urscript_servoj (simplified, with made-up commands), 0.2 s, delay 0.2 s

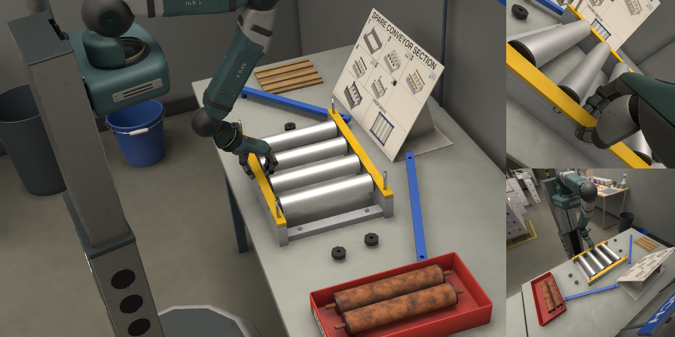R joints 11 88 128 -73 0, 333 -40 78, 0 0 -100, 98 -19 0, 20, tips 15 30 124, 23 65 125, 6 65 125. Torso joints 936. Base. Camera -207 -1425 1220, 28 75 -60, 89 -44 -12
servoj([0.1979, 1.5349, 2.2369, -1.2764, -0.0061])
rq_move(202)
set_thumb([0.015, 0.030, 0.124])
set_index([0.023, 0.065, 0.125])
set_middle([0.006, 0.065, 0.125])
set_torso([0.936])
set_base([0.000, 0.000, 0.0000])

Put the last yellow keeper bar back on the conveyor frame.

servoj([0.2000, 1.5375, 2.2357, -1.2760, -0.0085])
rq_move(167)
set_thumb([0.015, 0.023, 0.124])
set_index([0.023, 0.071, 0.125])
set_middle([0.006, 0.071, 0.125])
